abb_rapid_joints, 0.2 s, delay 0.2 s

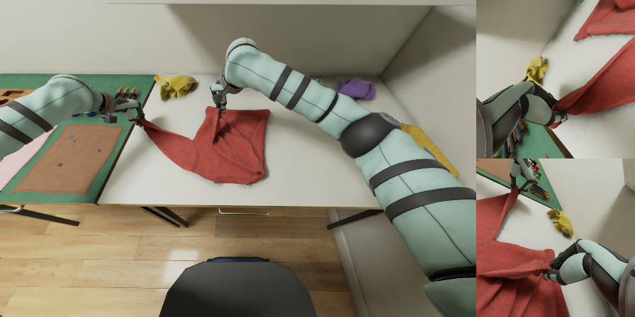R joints 91 26 -53 75 81 -83 51, 639 58 868, 0 0 -100, 79 61 0, 0, tips 14 29 106, 18 42 105, 3 41 106. L joints 62 75 -45 87 97 -60 19, 635 350 809, 0 0 -100, -92 39 0, 0, tips 14 -30 105, 18 -43 106, 3 -38 105. Torso joints 132. Base. Head 0 41. Camera 221 2 1222, 53 0 -85, 0 -100 0
T_ROB_R: MoveAbsJ [91.2,25.9,-53.1,75.4,80.6,-83.2,50.5], vmax, fine, tool0;
T_ROB_R: g_MoveTo 0.0;
T_ROB_R: Set_thumb [13.8,29.0,105.6];
T_ROB_R: Set_index [17.9,42.1,105.5];
T_ROB_R: Set_middle [2.9,41.0,105.8];
T_ROB_L: MoveAbsJ [62.0,75.3,-44.6,87.5,97.3,-59.6,18.6], vmax, fine, tool0;
T_ROB_L: g_MoveTo 0.0;
T_ROB_L: Set_thumb [13.9,-30.3,105.3];
T_ROB_L: Set_index [18.3,-43.1,105.7];
T_ROB_L: Set_middle [3.5,-37.7,105.1];
Set_torso [132.2];
Set_base [0.0,0.0,0.0];
Set_head [0.1,41.4];

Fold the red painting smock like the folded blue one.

T_ROB_R: MoveAbsJ [88.3,29.1,-50.5,73.5,84.9,-80.3,37.1], vmax, fine, tool0;
T_ROB_R: Set_thumb [19.9,74.4,76.0];
T_ROB_R: Set_index [14.0,13.2,86.5];
T_ROB_R: Set_middle [5.3,25.0,95.7];
T_ROB_L: Set_thumb [19.8,-73.9,76.7];
T_ROB_L: Set_index [14.3,-15.0,87.8];
T_ROB_L: Set_middle [5.5,-23.7,95.7];
Set_base [0.1,0.1,0.0];
Set_head [0.0,41.3];
